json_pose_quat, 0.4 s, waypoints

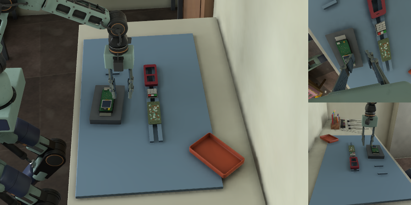R 497 -49 90, -1 -6 -100, 100 -4 0, 41. Camera 611 -1369 1319, 0 72 -70, 100 -2 -2
{"arm": {"position": [0.497, -0.049, 0.090], "rotation": [0.020, 0.722, 0.692, -0.023], "gripper": 0.041}}

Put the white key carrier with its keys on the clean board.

{"arm": {"position": [0.579, -0.005, 0.078], "rotation": [0.071, 0.698, 0.709, -0.075]}}
